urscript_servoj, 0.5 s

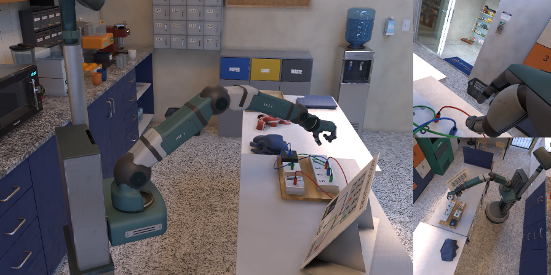R joints -3 49 63 13 25, 860 73 223, 34 27 -90, 92 -29 26, 16, tips 15 25 124, 15 68 126, 7 43 75. Torso joints 656. Base. Camera -195 -1120 855, 38 84 -38, 91 -40 1
servoj([-0.0557, 0.8571, 1.0929, 0.2224, 0.4385])
rq_move(214)
set_thumb([0.015, 0.025, 0.124])
set_index([0.015, 0.068, 0.126])
set_middle([0.007, 0.043, 0.075])
set_torso([0.656])
set_base([0.000, 0.000, 0.0000])

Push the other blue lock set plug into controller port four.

servoj([-0.0704, 0.8237, 1.1223, 0.2201, 0.2918])
rq_move(213)
set_middle([0.006, 0.044, 0.075])
set_base([0.000, 0.000, -0.0001])
